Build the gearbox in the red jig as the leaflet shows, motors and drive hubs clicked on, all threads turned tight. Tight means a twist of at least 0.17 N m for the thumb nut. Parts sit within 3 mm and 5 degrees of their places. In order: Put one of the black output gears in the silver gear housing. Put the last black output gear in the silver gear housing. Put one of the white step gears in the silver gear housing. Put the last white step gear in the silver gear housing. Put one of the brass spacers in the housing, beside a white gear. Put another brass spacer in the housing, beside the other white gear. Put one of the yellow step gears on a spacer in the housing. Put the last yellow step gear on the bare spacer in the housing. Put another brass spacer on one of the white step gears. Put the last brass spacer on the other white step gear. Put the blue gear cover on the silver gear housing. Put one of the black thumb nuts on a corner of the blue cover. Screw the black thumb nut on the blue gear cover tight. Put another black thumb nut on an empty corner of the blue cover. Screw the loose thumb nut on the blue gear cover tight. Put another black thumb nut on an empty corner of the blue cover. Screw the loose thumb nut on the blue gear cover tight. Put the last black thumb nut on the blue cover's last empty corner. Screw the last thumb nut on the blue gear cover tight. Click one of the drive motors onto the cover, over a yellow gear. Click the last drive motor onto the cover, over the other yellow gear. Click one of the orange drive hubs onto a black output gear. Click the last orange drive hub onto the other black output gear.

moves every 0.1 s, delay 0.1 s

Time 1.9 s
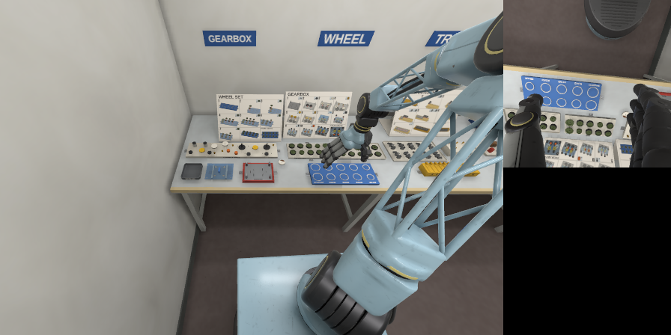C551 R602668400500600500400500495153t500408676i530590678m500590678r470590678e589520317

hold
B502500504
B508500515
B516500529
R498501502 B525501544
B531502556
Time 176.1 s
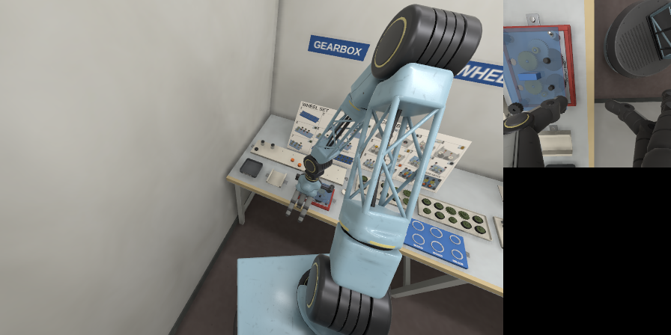C551 R562716379500600500449500414064t500454672i530624657m500541671r470625657e572536348

R504503529t500504492m500495492
R504506526t500504493m500496492
R503508521t500503495m500496494
R502509513500497501500t500502496m500496497
R500510506499493501500t500502497m500495499
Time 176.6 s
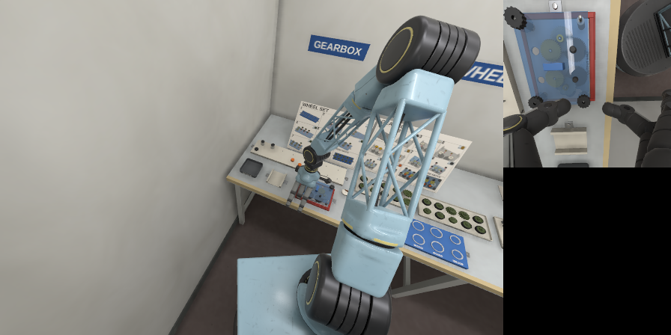C551 R563718391500600499449499414050t500461662i530624657m500535661r470625657e578541351

R500509502499486501500t500502497
R500508500499481500500t500503498m500495500e507509505
R501506500499476500500t500503499m500495500e509508503
R500505500499472501500t500504500m500495500e512508502
R501504500500471501500m500495500e514507501
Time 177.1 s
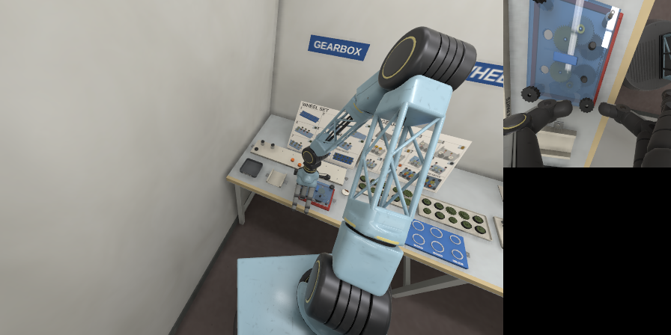C551 R564722392500600497479497402040t500465658i530624657m500528660r470625657e584546354

R501503500500472500500t500503500m500495500e512506500
R500502500500473500500t500505500m500495500
R499501500500475500500t500505500m500495500
R500500500500480500500t500505500m500495500
R500500500500486500500t500505500m500500499
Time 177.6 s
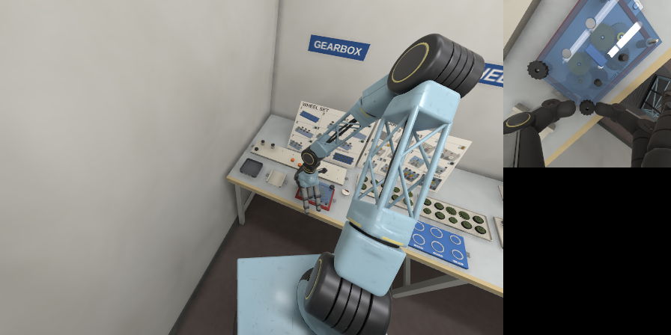C551 R564723392501600497527496404028t500470658i530624657m500522661r470625657e590550354

R500500500500493500500t500504500m500501499
Rt500504500
Rt500505500
R500500500500500500500t500505500
Rt500501499
Rt500504497i500497502m500491496r500497503
Rt500509494i500493506m500482491r500493506
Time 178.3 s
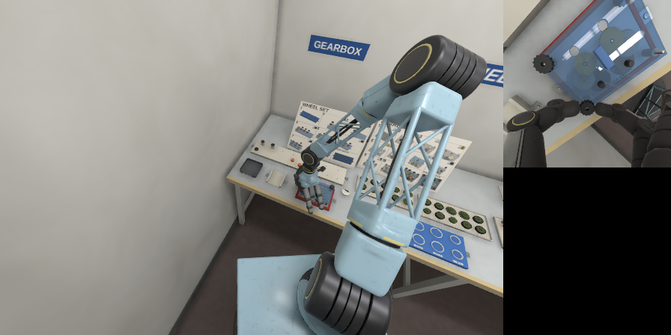C551 R564723392501600497536496407023t500477658i530624657m500522660r470625657e591550354

Rt500514492i500492506m500477487
Ri500492506r500492506
R500499500500501500500t500515493i500492506m500478489r500492506
R500499500500506500500i500492505r500492506
R500499500500513500500i500492505r500492505
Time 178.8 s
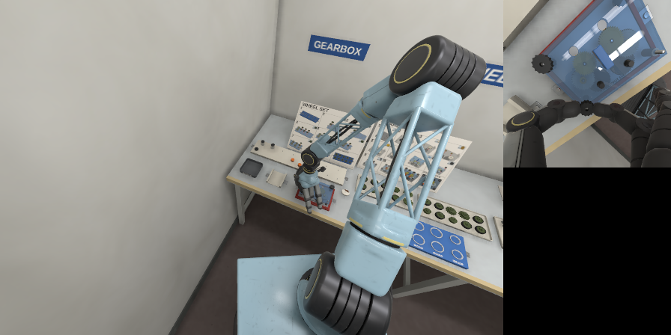C551 R564724392501600497536496407018t500478657i530614665m500519658r470616664e591550354

R500499500500522500500i500492505m500478488r500492505
R500499500500529500500i500492505r500492505
R499499500500533500500i500493504r500492505
R499499500500534500500i500492504r500492505
R499499500500534500500i500492504r500494503
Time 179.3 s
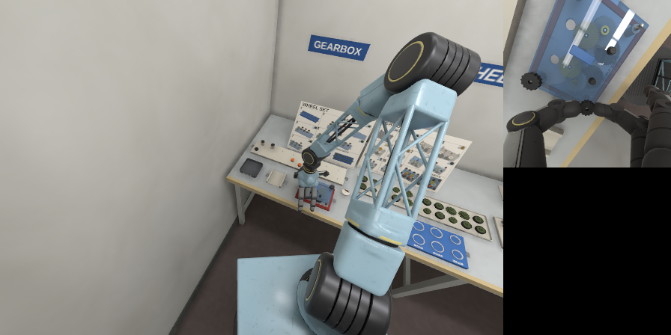C551 R564723392500600496496496400018t500478657i530603672m500519659r470604672e587549355

R500499500500532499500
R500499500500521499500
Rt500513493i500498501m500480489r500497501
Rt500510494i500498501m500483491r500496501
Rt500512494m500481490
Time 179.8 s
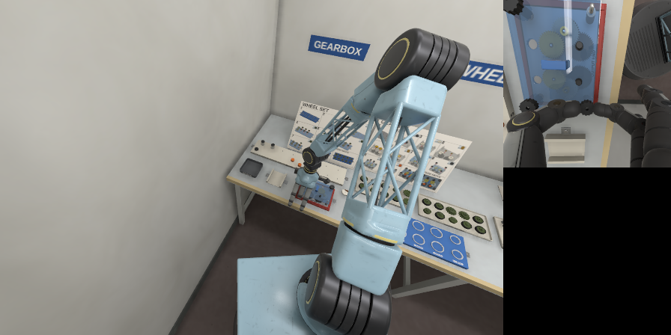C551 R564723392499600497455497411018t500478657i530595676m500519659r470597675e582547355

Rt500513493i500499500m500479488
Rt500514492m500478487
Rr500501500
Ri500501500
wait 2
R499499500500506500500
R499499500500514500500
R499499500500526500500
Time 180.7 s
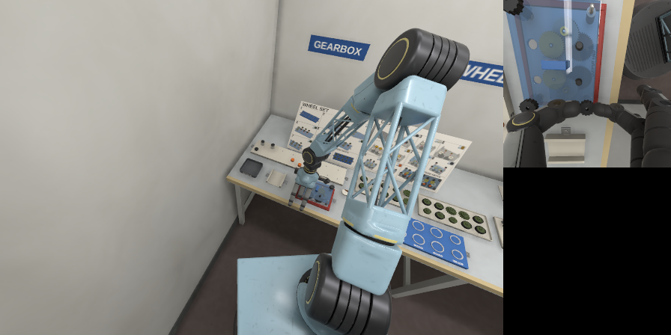C551 R564723392499600497453497412018t500478657i530595676m500519659r470595676e582547356

R499499500500535500500
R499499501500541500500t500513493m500480489r500499500
R499499501500539500500m500479488
R499499501500526499500t500512494i500499500m500481490
R500499499t500510494m500483491
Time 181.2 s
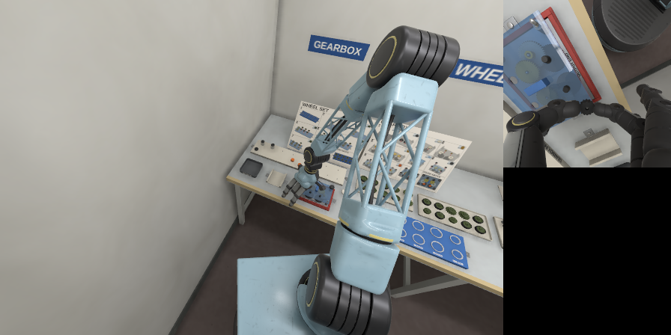C551 R563723392497600498415496447018t500478657i530595676m500519659r470594676e576546356

Rt500511494m500482491
Rt500513493i500501500m500480489
Rt500511495i500501500m500484492
R500499499500499500500t500504498i500500501m500494497
R500499499500498500500t500499500i500499500m500500501
R500499499501498500500m500501500
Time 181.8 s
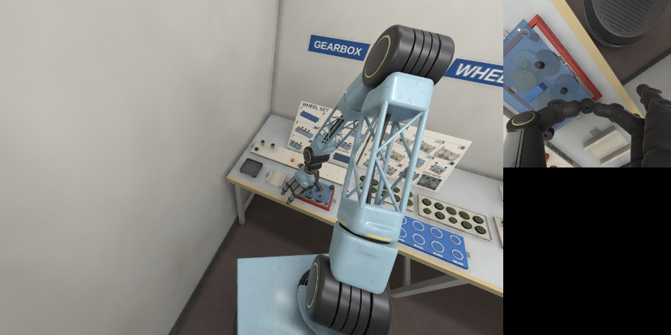C551 R563723392497600498408497460019t500477658i530595677m500519659r470594676e574545357

R500499499501498500500t500499500
R500500499500494500500t500499499m500501499
R500500500500486500500t500497499i500502499m500503499r500502499e503501500
R501500500500471500500t500496500m500505500
R501500499500457500500t500496500m500505500
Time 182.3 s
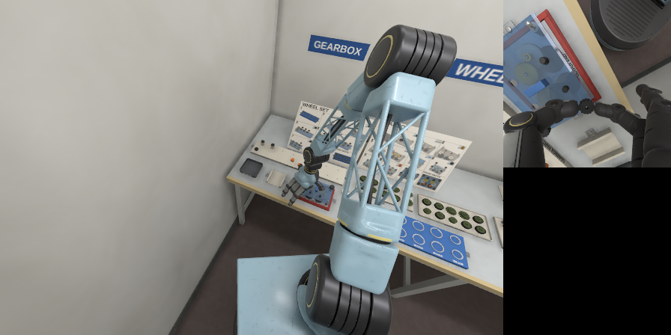C551 R563723392497600498416497447025t500474657i530594676m500522659r470594676e575545356

R501500499500450500500t500498500i500511495m500503500r500511495
R501500500500449501500i500516491m500501500r500516492e521505497
R500500500500449501500i500521488r500521488
R501500500500452500500i500519487m500500501r500518488
R501500500500469500500i500514490r500513490
